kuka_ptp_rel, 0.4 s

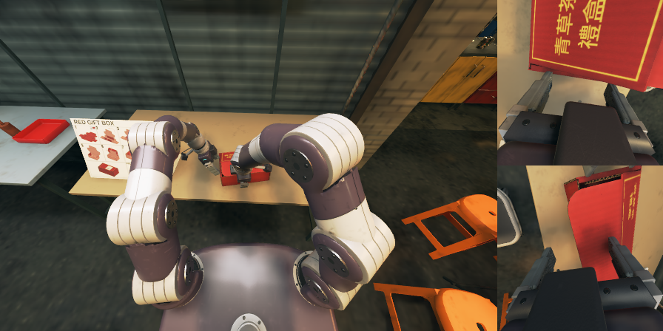R joints -36 13 18 111 -35 20 -30, 425 26 152, 40 6 -91, 91 12 40, 92. L joints 5 29 32 71 26 49 -104, 524 157 91, 5 -32 -95, -99 -14 0, 90. Torso joints 654. Base. Head 0 51. Camera 15 1 723, 62 0 -78, 0 -100 0

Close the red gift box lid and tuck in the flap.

R: PTP_REL {A1 1.03, A2 3.04, A3 -0.14, A4 -2.18, A5 0.76, A6 -0.71, A7 -1.48}
L: PTP_REL {A1 0.05, A2 0.30, A3 0.01, A4 -0.20, A5 0.03, A6 -0.07, A7 -0.10}
L: GRIP(90.0)
